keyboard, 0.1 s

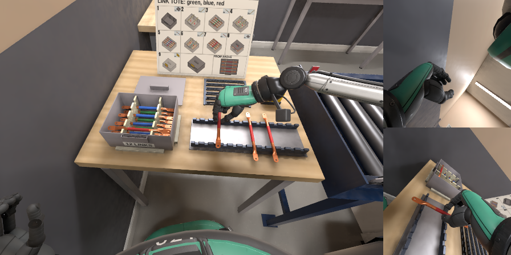R 96 402 329, -19 98 5, -96 -20 20, 0, tips 15 37 125, 17 57 126, 6 44 66, -9 40 58, -20 39 53. L -269 289 47, 33 -61 71, 89 46 -2, 21, tips 15 -29 124, 21 -64 126, 4 -65 125, -12 -65 122, -28 -67 110. Base. Head -10 49. Camera 482, 1 81 59, 100 -1 0

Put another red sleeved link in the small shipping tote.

R> a11 r5 w4 e4
